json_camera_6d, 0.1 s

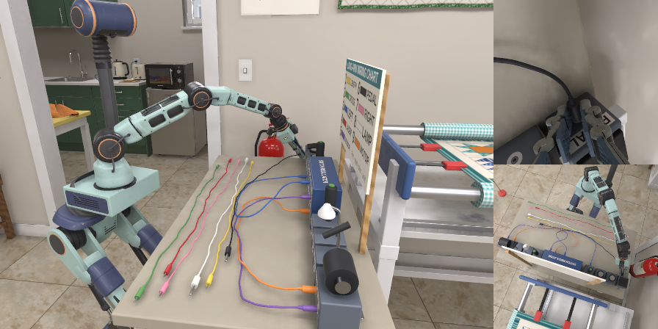R 261 -56 1582, 54 63 56, 11 -71 69, 14. Base. Camera 548, 0 -94 -35
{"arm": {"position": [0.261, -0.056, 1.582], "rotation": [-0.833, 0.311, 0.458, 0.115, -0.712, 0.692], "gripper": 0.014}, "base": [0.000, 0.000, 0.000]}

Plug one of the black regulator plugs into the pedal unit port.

{"arm": {"position": [0.260, -0.057, 1.581], "rotation": [-0.832, 0.311, 0.459, 0.115, -0.713, 0.692], "gripper": 0.030}, "base": [0.000, 0.000, 0.000]}
